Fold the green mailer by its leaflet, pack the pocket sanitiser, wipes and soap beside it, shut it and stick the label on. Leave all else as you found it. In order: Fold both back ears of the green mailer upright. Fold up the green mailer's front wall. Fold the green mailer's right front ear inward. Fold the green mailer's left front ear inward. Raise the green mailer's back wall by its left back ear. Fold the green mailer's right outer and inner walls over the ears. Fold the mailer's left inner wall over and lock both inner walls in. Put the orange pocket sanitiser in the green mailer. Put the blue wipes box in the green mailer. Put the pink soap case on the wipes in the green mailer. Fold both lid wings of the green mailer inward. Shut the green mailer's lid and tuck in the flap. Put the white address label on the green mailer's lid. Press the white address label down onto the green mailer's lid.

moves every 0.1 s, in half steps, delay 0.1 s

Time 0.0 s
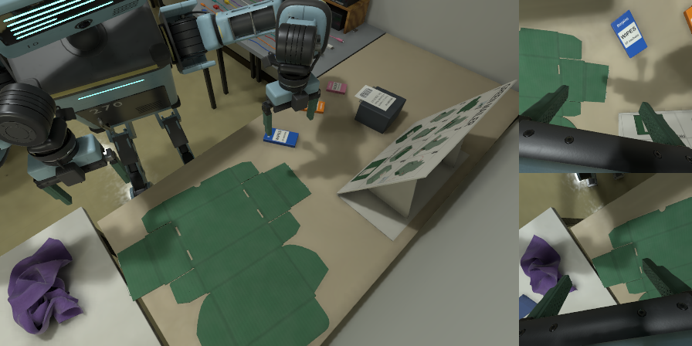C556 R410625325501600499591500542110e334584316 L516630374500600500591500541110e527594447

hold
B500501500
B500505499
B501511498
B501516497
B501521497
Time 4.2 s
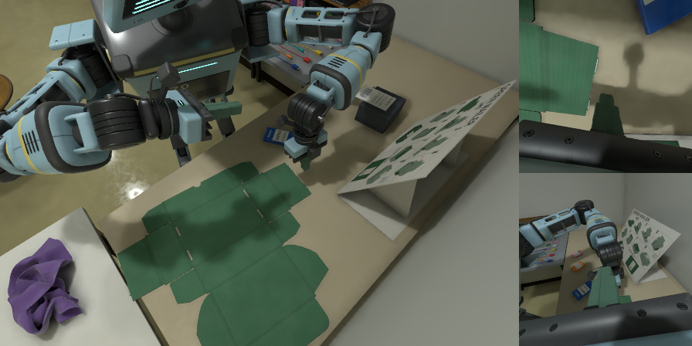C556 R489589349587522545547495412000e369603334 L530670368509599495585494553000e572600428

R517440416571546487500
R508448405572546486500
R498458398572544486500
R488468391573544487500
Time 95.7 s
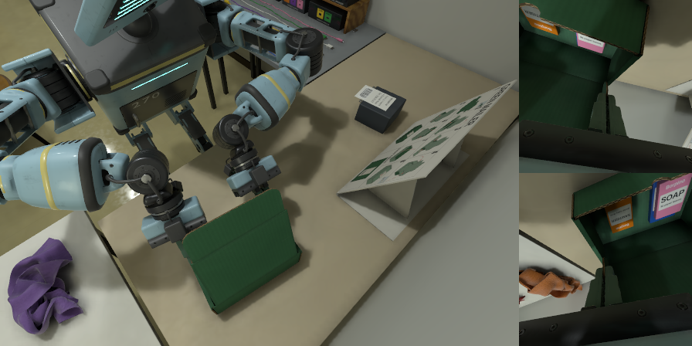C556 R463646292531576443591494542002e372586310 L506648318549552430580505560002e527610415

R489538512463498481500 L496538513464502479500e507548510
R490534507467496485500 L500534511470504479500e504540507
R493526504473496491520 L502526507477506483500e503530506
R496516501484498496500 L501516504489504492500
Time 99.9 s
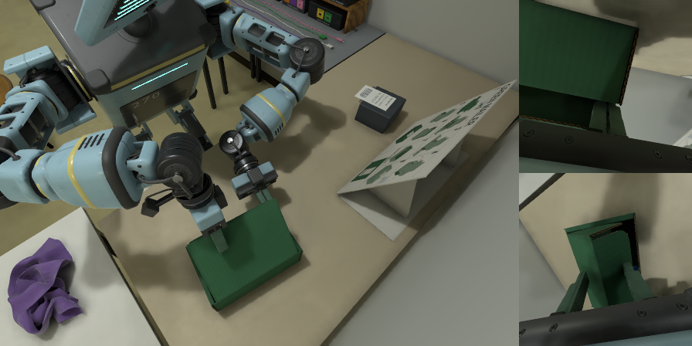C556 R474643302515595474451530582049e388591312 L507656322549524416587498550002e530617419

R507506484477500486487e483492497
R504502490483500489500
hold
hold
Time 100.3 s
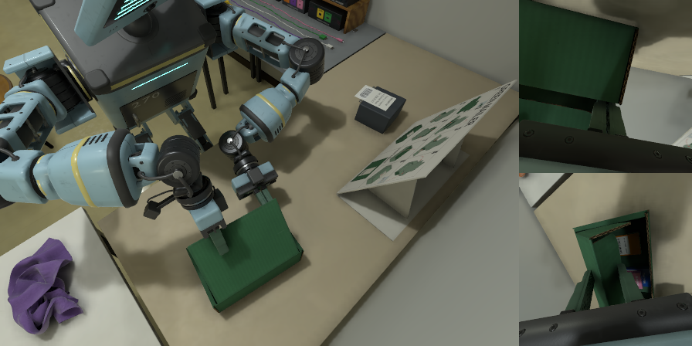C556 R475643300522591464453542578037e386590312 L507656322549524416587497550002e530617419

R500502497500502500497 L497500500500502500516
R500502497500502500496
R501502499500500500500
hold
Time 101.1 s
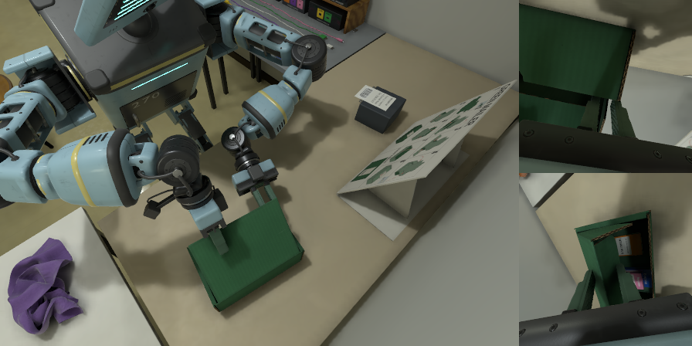C556 R475643300522591464454542578035e386590312 L505654328539524411592496539018e537613430

R497510503493500496497 L562492588507516476500e547470615
R496518507484500490500 L574498593509508470500e537472617
R492526511476500488500 L567500603509506470512e526480620
R493524507479500488500 L548498583507504479500e514490597
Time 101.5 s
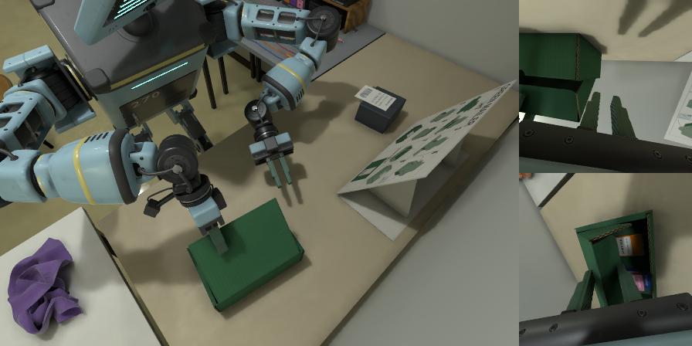C556 R474646302528584453457555572035e384590311 L519652351532523408593475526026e545608456

R497514503 L520500536e505500547
hold
hold
hold
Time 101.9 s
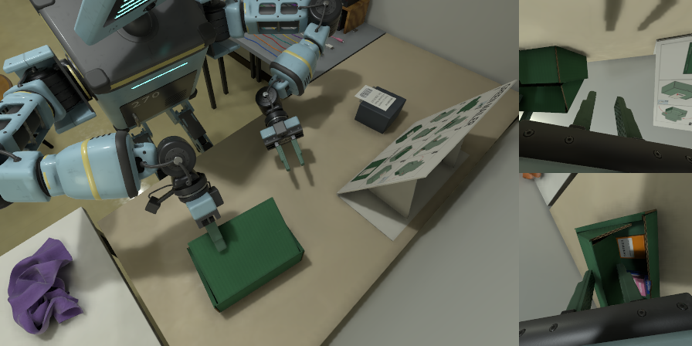C556 R474647302530581449459559569035e383591311 L521652356532523408593471525030e546608462

R500500500500500500500 L500500500
hold
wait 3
R497512503489500495500 L525500543504502487500e503512564
R496522507479500488500 L550500587507506476500e498526634
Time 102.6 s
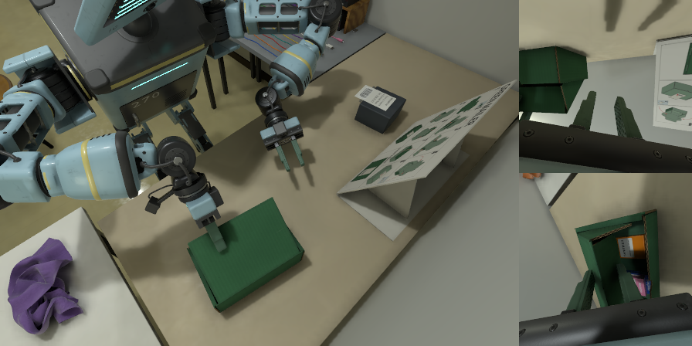C556 R473649302533577445461564566035e383591310 L525652362532523408591465523030e546609467

R496528510474500486500 L558498606508506472500e484524657
R497528509477500486500 L557498602508506472500e467522655
R497520506486500492500 L557500599508506472500e452522651
L557498602508506472500
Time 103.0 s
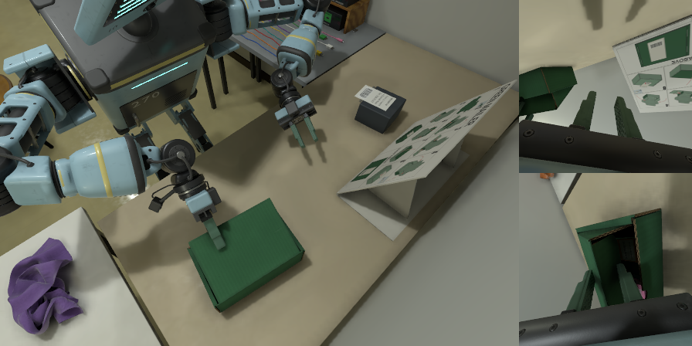C556 R473653304539565435467576556035e384594310 L535652382533522408583447517030e540614501

L558498604508504472500
L558498604508504472500
L557498602508504472500
L557498602508506474500
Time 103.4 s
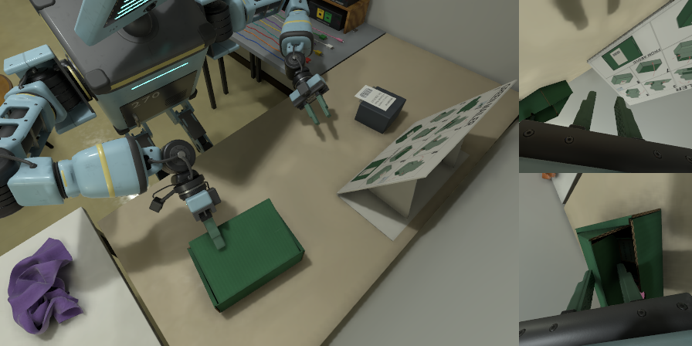C556 R473653304539565435467576556035e384594310 L548651405535520408570429511030e521617528

L558500604508506474500
L558498604508504472500
L556498601508504472500
L556498601509506473500e421564527
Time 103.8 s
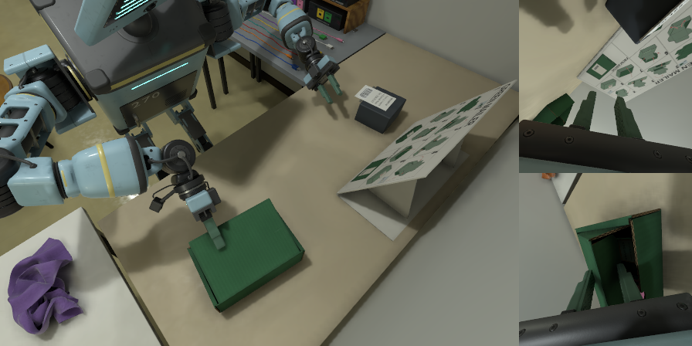C556 R473653304539565435467576556035e384594310 L560651427536519409554416504030e500627542

L556498601509506473500e437558514
L556498601508506472500e455550504
L557498599508506472500e473528502
L559500585508506469500e500508497
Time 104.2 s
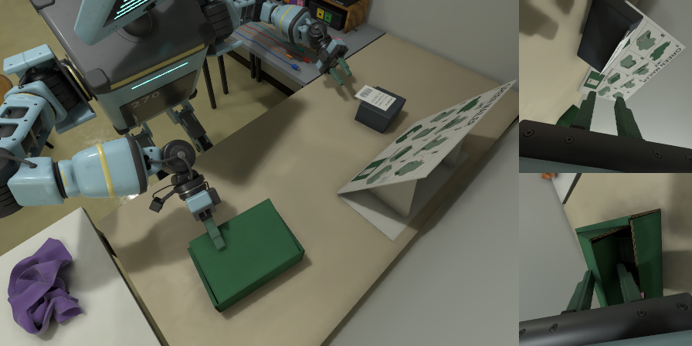C556 R473653304539565435467576556035e384594310 L573651450536517408535406496030e490637543

L561510529508506466500e535498487
L556518474511506466500e563494475
L535514464508504477500e545494482
L511506486
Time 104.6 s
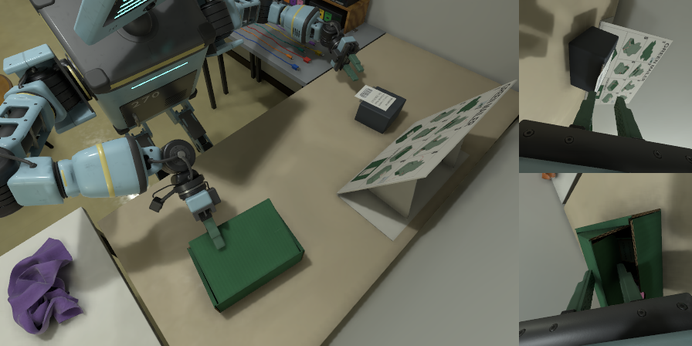C556 R473653304539565435466576556035e384594310 L584654450535515408513401488030e499636540

hold
hold
hold
hold
R503502503524500515500 L498508490499500499500e506500497
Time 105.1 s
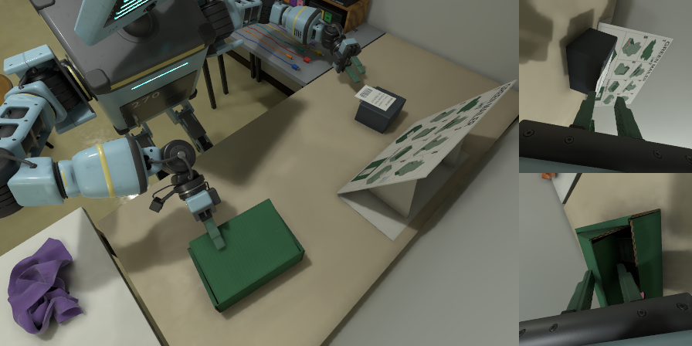C556 R473653304539565435466576556035e384594310 L584654450536515408512401488030e499636540

R506500511547500529512 L497516480497502497500e508504494
R502498518554500530500 L500518475496502496500e514504491
R495500523553500529510 L501518473496502496500e514502491
R488508524543500525500 L501512473e518500490
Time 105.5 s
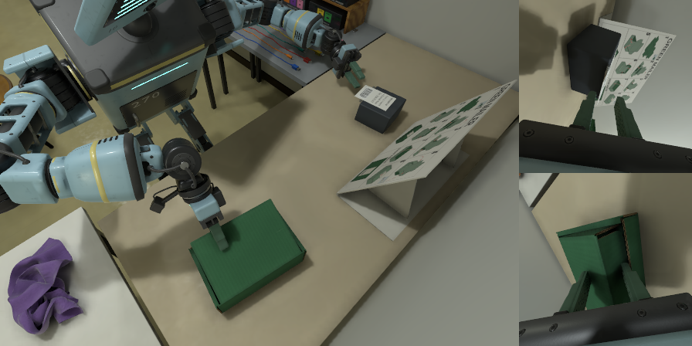C556 R472653307521591464453542578054e386592311 L583658445535512407510401491030e501637538

R489518523533500518500 L505508474499500499500e520494491
R490526516521500512500 L507504476499500499500e521494490
R493530510514500508500 L507502479e520492491
R494530506510500507500 L507500481e518490493
